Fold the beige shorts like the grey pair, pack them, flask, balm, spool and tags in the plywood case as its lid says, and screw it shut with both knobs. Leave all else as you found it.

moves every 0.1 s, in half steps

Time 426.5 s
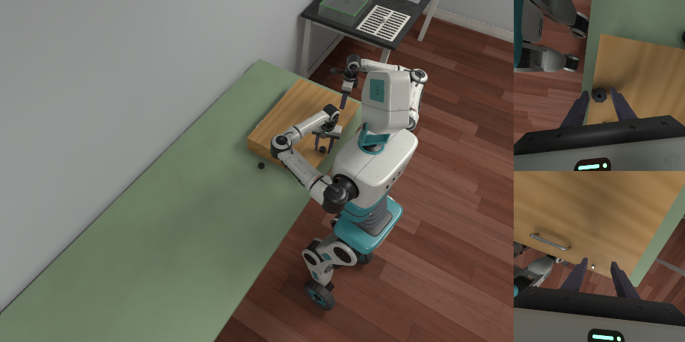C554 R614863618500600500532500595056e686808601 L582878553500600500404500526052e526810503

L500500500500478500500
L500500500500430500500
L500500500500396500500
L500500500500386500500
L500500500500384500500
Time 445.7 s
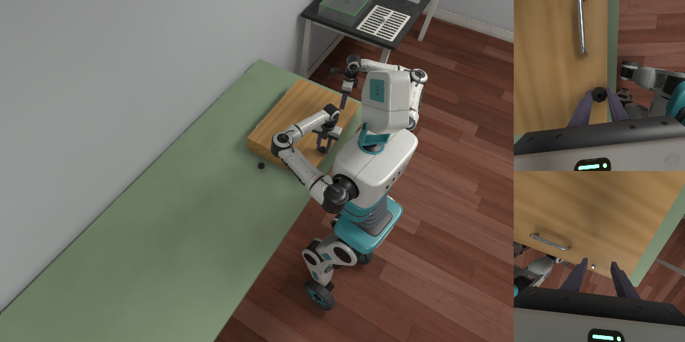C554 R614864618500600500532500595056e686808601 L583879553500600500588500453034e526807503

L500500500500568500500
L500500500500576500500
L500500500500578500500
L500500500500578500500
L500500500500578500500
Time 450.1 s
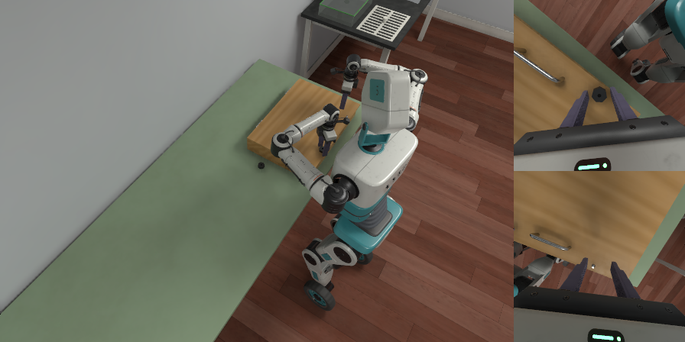C554 R614864618500600500532500595056e686808601 L583879553500600500524500403052e526808503

L500500500500382500500
L500500500500382500500
L500500500500406500500
L500500500500454500500
L500500500500488500500
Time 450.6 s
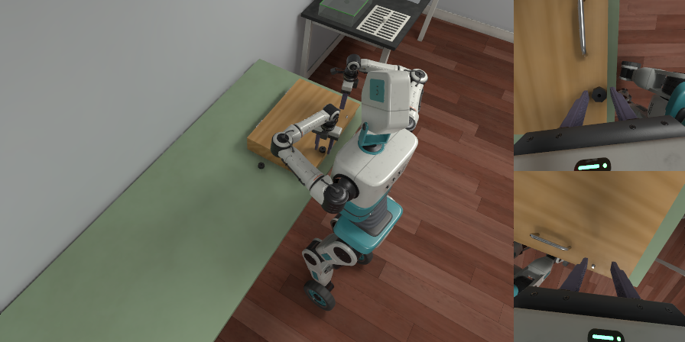C554 R614864618500600500532500595056e686808601 L583879553500600500590500457052e526807503

hold
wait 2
L498500501500500500493
hold
L500500500
hold
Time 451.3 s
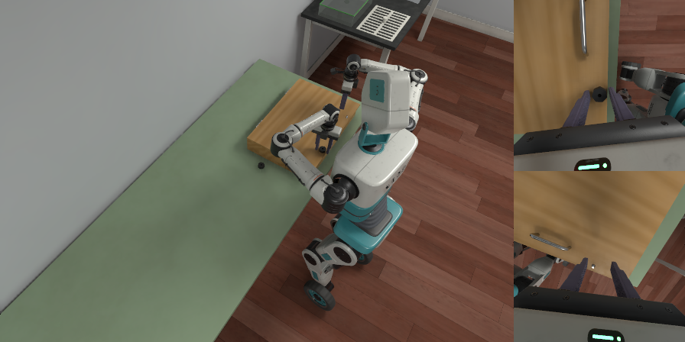C554 R614864618500600500532500595056e686808601 L582879553500600500590500457045e526807503

L500500500500500500493
hold
L500500500500500500493
hold
L500500500500500500493
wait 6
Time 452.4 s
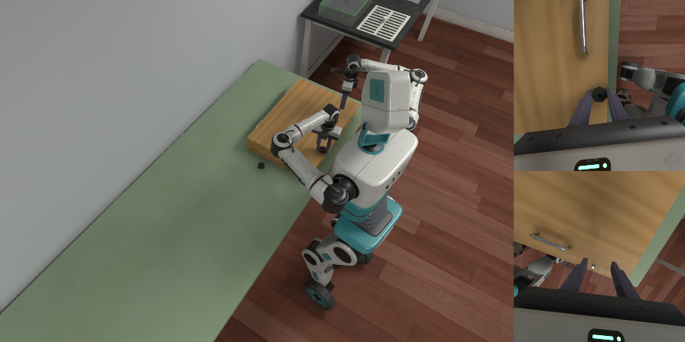C554 R614864618500600500532500595056e686808601 L583879553501600500590500457034e526807503

L500500500500516500500
L500500500500546500500
L500500500500570500500
L500500500500578500500
L500500500500578500500
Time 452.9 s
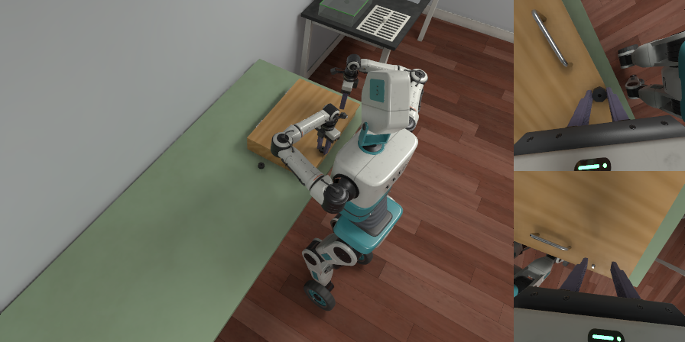C554 R614864618500600500532500595056e686808601 L583879553500600500556500417034e526807503

L500500500500576500500
L500500500500576500500
L500500500500578500500
L500500500500578500500
L500500500500578500500
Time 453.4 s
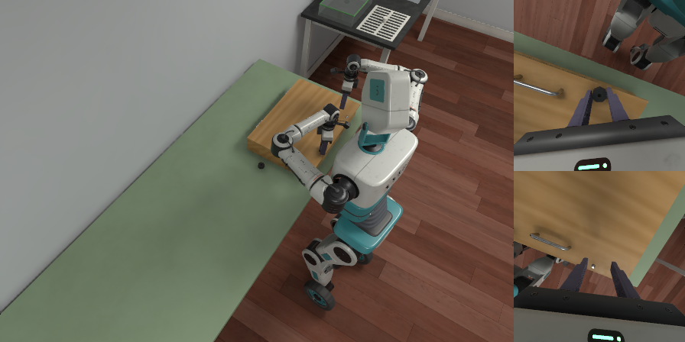C554 R614864618500600500532500595056e686808601 L583879553500600500492500400034e527808503

L500500500500578500500
L500500500500578500500
L500500500500578500500
L500500500500578500500
L500500500500578500500
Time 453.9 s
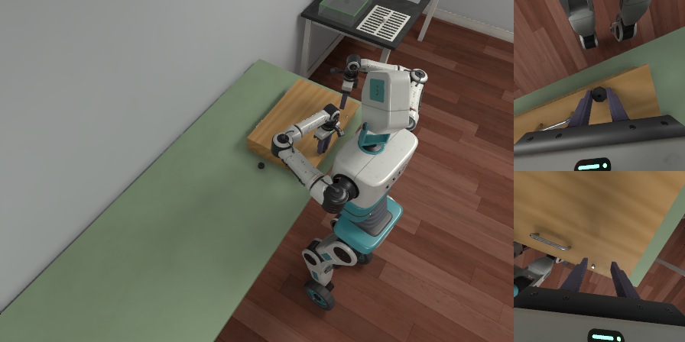C554 R614864618500600500532500595056e686808601 L583879553500600500421499438034e527808503

L500500500500578500500
L500500500500576500500
L500500500500576500500
L500500500500578500500
L500500500500578500500
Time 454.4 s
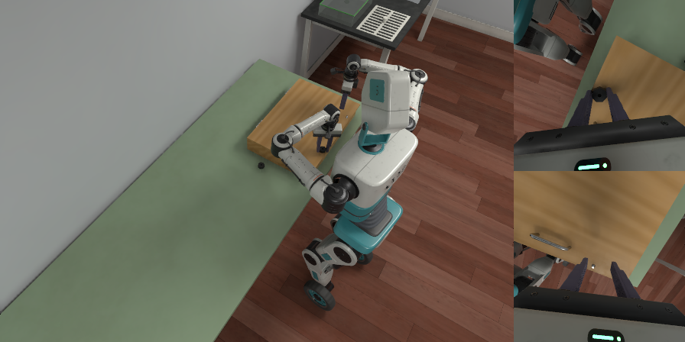C554 R614864618500600500532500595056e686808601 L583879553499600500400499508034e527809503

L500500500500578500500
L500500500500562500500
L500500500500532500500
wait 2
L500500500500500500518
hold
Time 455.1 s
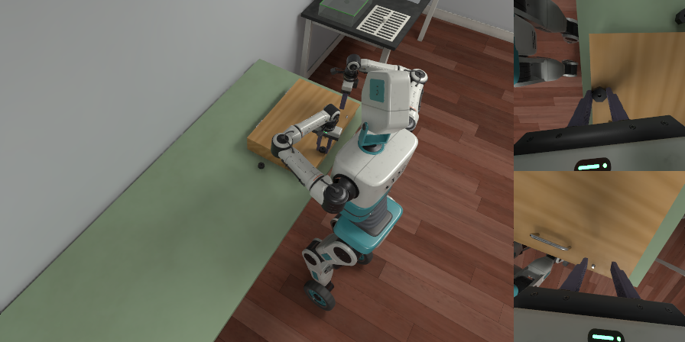C554 R614864618500600500532500595056e686808601 L583879553499600500410499543034e527809503

hold
hold
hold
hold
hold
L500500500500478500500
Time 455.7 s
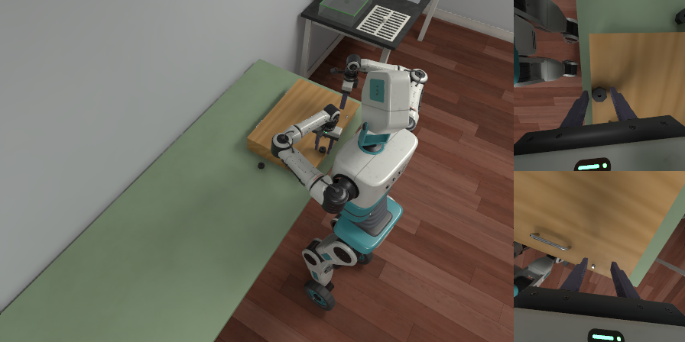C554 R614864618500600500532500595056e686808601 L583879553499600500409499541052e527809503

L500500500500430500500
L500500500500396500500
L500500500500386500500
L500500500500384500500
L500500500500382500500
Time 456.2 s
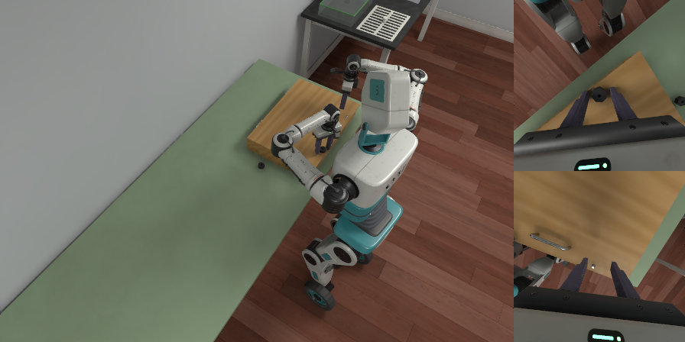C554 R614864618500600500532500595056e686808601 L583879553499600500410499456052e527808503

L500500500499382498500
L500500500499384498500
L500500500500384500500
L500500500500384500500
L502500499500384500500
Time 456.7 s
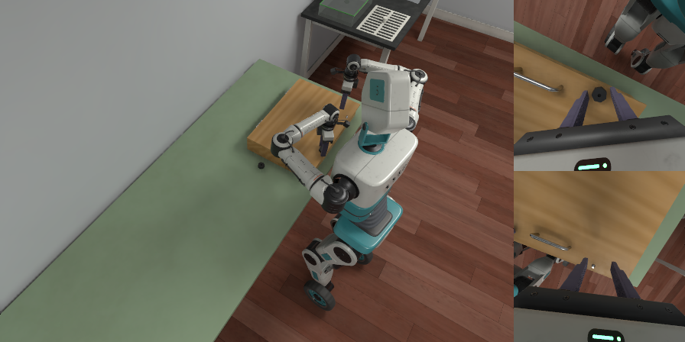C554 R614864618500600500532500595056e686808601 L582879553500600499513499401052e526808503

L500500500500384500500
L501500502500384500500
L500500500500382500500
L500500500500406500500
L500500500500452500500
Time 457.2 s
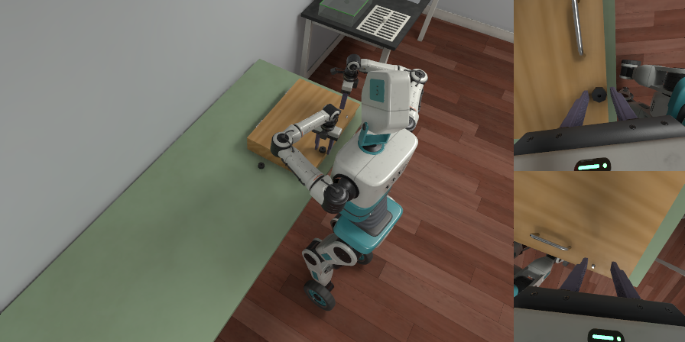C554 R614864618500600500532500595056e686808601 L583879553501600500587499452052e526807503

hold
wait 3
L500500500500500500493
hold
hold
hold
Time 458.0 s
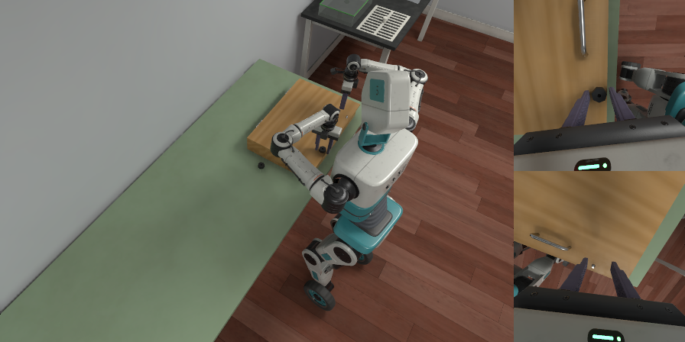C554 R614864618500600500532500595056e686808601 L583879553501600500590499457045e526807503

L500500500500500500493
hold
L500500500500500500493
hold
L500500500500500500493
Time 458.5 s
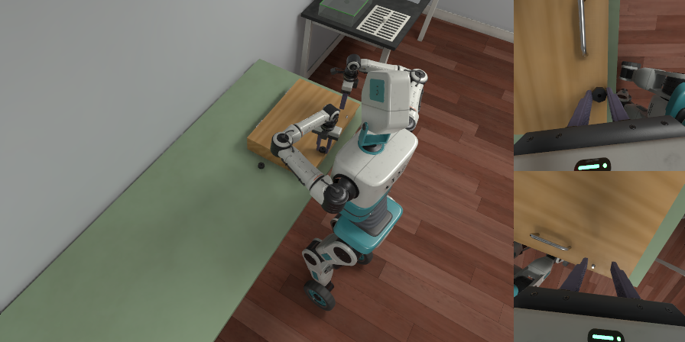C554 R614864618500600500532500595056e686808601 L583879553501600500590499457035e526807503

hold
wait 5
L500500500500516500500
L500500500500548500500
L500500500500570500500
L500500500500576500500
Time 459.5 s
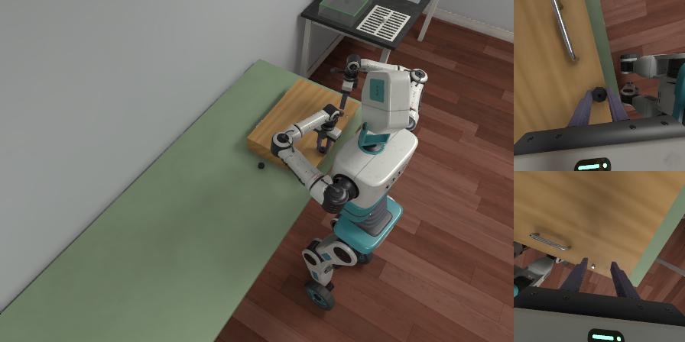C554 R614864618500600500532500595056e686808601 L583879553501600500572499431034e526807503

L500500500500576500500
L500500500500578500500
L500500500500578500500
L500500500500578500500
L500500500500578500500
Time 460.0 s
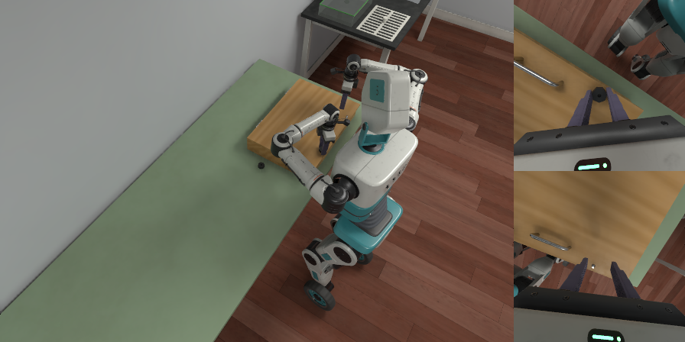C554 R614864618500600500532500595056e686808601 L583879553500600499514499401034e527808503

L500500500500578500500
L500500500500578500500
L500500500500576500500
L500500500500576500500
L500500500500578500500
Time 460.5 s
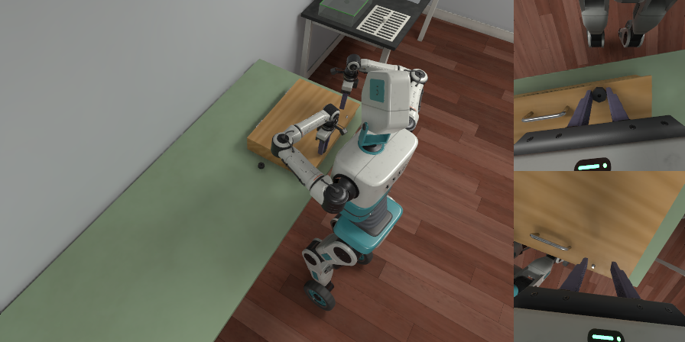C554 R614864618500600500532500595056e686808601 L583879553500600499443499418034e527808503

L500500500500578500500
L500500500500578500500
L500500500500578500500
L500500500500578500500
L500500500500578500500
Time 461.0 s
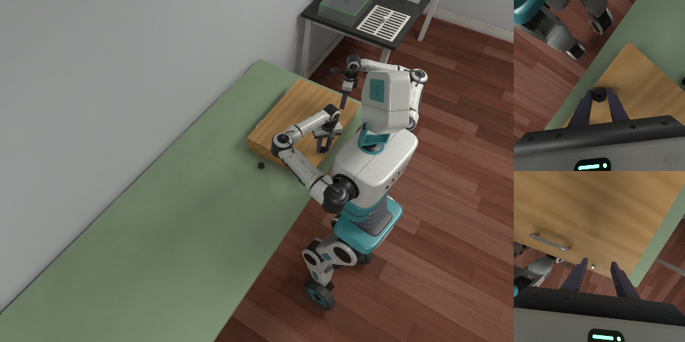C554 R614864618500600500532500595056e686808601 L582879553499600500401499486034e527808503

L500500500500578500500
L500500500500578500500
L500500500500562500500
L500500500500530500500
L500500500500508500500
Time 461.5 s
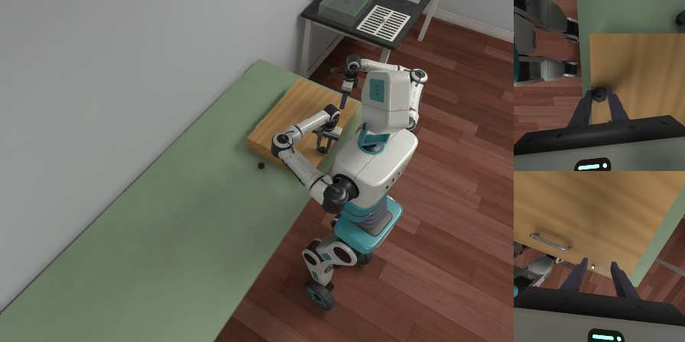C554 R614864618500600500532500595056e686808601 L582879553499600500410499543034e527809503

hold
hold
L500500500500500500518
hold
hold
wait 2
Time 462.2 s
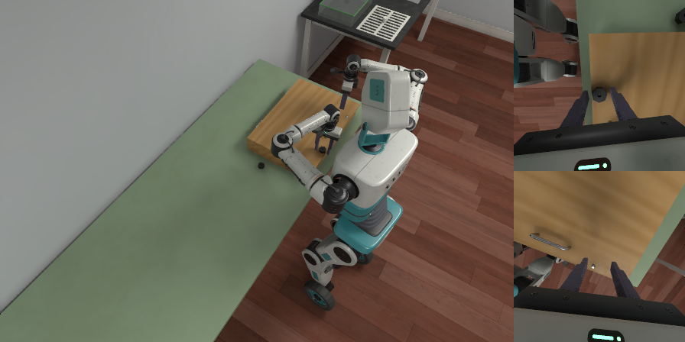C554 R614864618500600500532500595056e686808601 L582879553499600500410499544052e527809503

hold
hold
L500500500500478500500
L500500500500430500500
L500500500500396500500
L500500500500386500500
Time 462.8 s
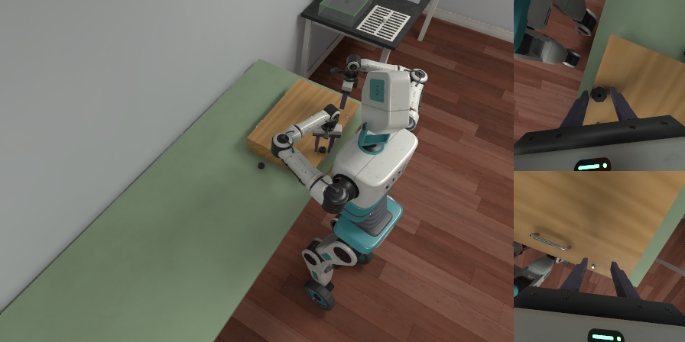C554 R614864618500600500532500595056e686808601 L582879553499600500400499499052e527808503

L500500500500384500500
L500500500500382500500
L500500500499382498500
L502500499499384498500
L502500499500384500500
